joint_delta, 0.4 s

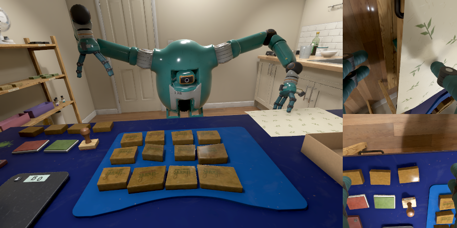R joints 109 113 -59 111 116 -108 -61, 368 -426 1078, 0 0 -100, 0 100 0, 126, tips 0 -75 146, 12 74 147, -12 74 147. L joints 112 134 -124 116 -49 34 -35, 353 478 829, 46 -36 -81, 86 -3 50, 82, tips 0 50 145, 12 -49 147, -12 -49 147. Torso joints 403. Camera 1128 -59 1179, -92 -4 -39, -1 100 -6

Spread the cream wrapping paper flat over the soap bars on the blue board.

L503526504514512488472470t500488500i500520500m500520500
